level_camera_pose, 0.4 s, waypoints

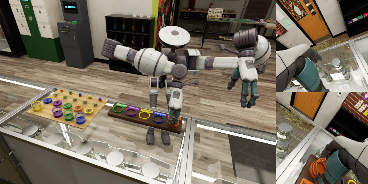R 211 609 687, 0 100 1, -33 0 -94, 50, tips 22 20 153, 30 91 155, 6 90 155. L 467 414 634, 0 100 0, -1 0 100, 119, tips 21 14 152, 30 -130 154, 6 -130 154. Base. Camera 678, 1 54 84, 100 -2 0
R553652422500600501467500406050t500500500i500500500m500500500 L617603409500600500499500600119t500500500i500500500m500500500 B500500500

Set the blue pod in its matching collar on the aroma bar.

R546644422500600501467500406077t500487500i500516500m500517500
